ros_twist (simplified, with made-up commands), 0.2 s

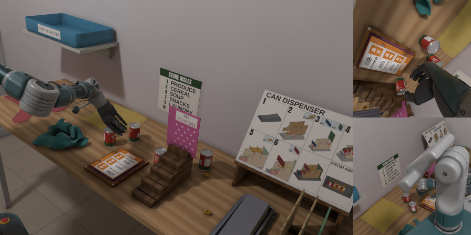R 549 -402 159, 31 -86 -41, 34 50 -80, 39, tips 15 21 124, 21 76 125, 4 75 125, -13 76 121, -28 74 109. Base. Camera -95 -1371 861, 63 62 -47, 74 -67 10

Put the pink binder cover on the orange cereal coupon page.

twist: {linear: {x: 0.096, y: -0.026, z: 0.108}, angular: {x: -0.37, y: -1.20, z: -0.46}}
gripper: {position: 0.025}
thumb: {thumb_x: 0.000, thumb_y: 0.011, thumb_z: 0.000}
index: {index_x: 0.000, index_y: -0.012, index_z: 0.000}
middle: {middle_x: 0.000, middle_y: -0.007, middle_z: 0.001}
ring: {ring_x: 0.000, ring_y: -0.016, ring_z: 0.000}
little: {little_x: 0.000, little_y: 0.000, little_z: 0.000}
cmd_vel: {linear: {x: 0.000, y: 0.000}, angular: {z: 0.00}}
